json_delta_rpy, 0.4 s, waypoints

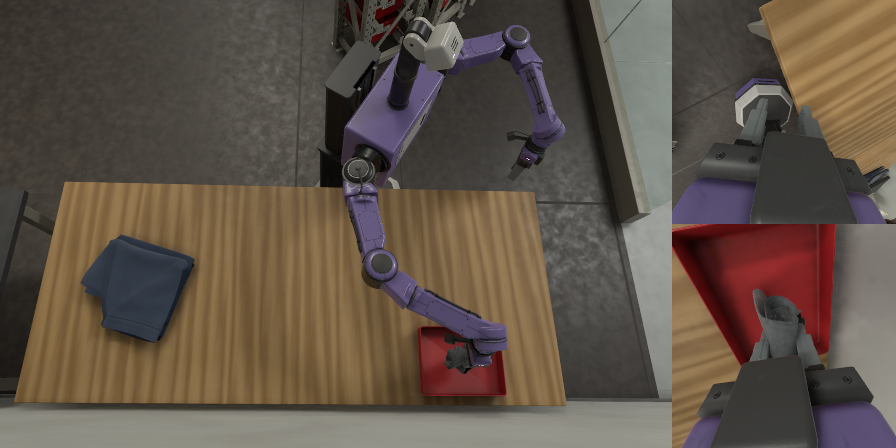R 621 -504 917, 11 -18 -98, 51 -83 21, 33. L 492 164 880, 0 -34 -94, -1 -94 34, 45. Base. Camera 269 -783 2274, -14 30 -94, 85 53 4

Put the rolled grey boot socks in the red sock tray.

{"right": {"position": {"x": 0.4, "y": -2.4, "z": -27.9}, "rotation": {"roll": 0.4, "pitch": 0.4, "yaw": -0.3}}, "left": {"position": {"x": -0.1, "y": 0.2, "z": 0.1}}}
